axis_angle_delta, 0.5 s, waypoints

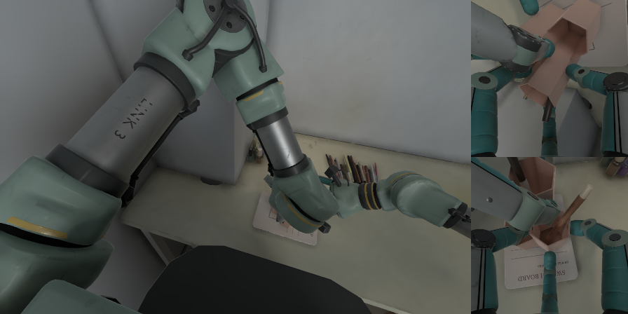R 464 -61 73, 12 76 -64, 81 -45 -38, 48, tips 0 -32 146, 29 17 146, -26 16 145. L 449 -3 99, 59 12 -80, -80 0 -59, 49, tips 0 31 146, 29 -16 146, -28 -16 146. Head 17 46. Camera 103 22 579, 66 21 -72, 30 -96 0

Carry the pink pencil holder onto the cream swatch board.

right position: -0.1 0.0 -0.3; rotation: 0.70 -0.08 0.71 0.2; gripper: 3.3; thumb: 0.0 0.8 -0.2; index: -0.7 -1.0 -0.3; middle: 0.1 -0.1 0.0
left position: 0.1 0.0 -0.4; rotation: -0.51 0.00 0.86 0.3; gripper: 3.4; thumb: 0.0 -0.5 -0.2; index: -1.2 0.3 -0.3; middle: 0.8 0.3 -0.2
